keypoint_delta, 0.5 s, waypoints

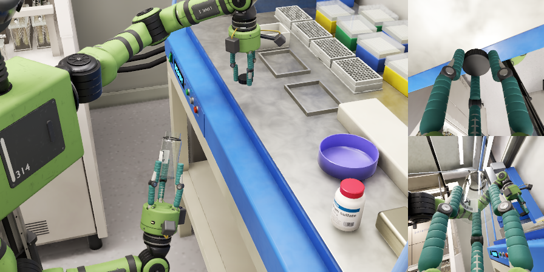R -89 684 867, 17 -87 47, 95 1 -33, 42. L 105 658 1227, 5 100 0, 33 -2 -95, 38. Camera 742, -1 57 82, 100 1 0

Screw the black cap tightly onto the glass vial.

R500500500538500487463499513 L448466404460495496476498421
